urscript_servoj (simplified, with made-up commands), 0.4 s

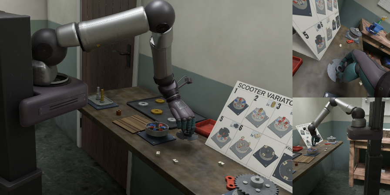R joints 51 71 42 93 80 -70 -19, 501 -287 71, 19 -8 -98, -40 -92 0, 12, tips 15 27 124, 15 64 125, 7 44 65, -10 41 58, -22 40 53. Torso joints 848. Base. Camera -611 -820 624, 79 52 -33, 57 -82 7
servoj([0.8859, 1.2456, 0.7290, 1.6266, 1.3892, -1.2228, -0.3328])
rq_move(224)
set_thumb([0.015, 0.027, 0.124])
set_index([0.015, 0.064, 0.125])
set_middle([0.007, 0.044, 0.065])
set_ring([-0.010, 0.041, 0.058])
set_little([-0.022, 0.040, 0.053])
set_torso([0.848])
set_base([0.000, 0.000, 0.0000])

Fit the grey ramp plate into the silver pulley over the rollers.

servoj([0.7924, 1.2106, 0.8379, 1.5673, 1.6692, -1.4749, -0.1321])
rq_move(255)
set_thumb([0.017, 0.046, 0.119])
set_index([0.018, 0.047, 0.120])
set_middle([0.007, 0.045, 0.063])
set_ring([-0.010, 0.041, 0.057])
set_little([-0.021, 0.041, 0.052])
set_base([0.000, 0.000, -0.0001])
